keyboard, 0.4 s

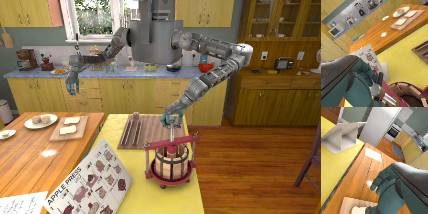R -573 490 1240, 1 100 -1, -15 -1 -99, 36, tips 15 22 124, 24 72 126, 6 72 125, -10 40 66. L 58 501 837, 0 100 -1, 100 0 8, 42, tips 16 -18 124, 23 -74 126, 6 -75 125, -10 -40 66. Base. Camera 1692, 0 44 90, 100 0 0

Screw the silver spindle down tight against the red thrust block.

L> a2 r1 w1 e16 x2 thumb 0 -1 0 index 1 1 0
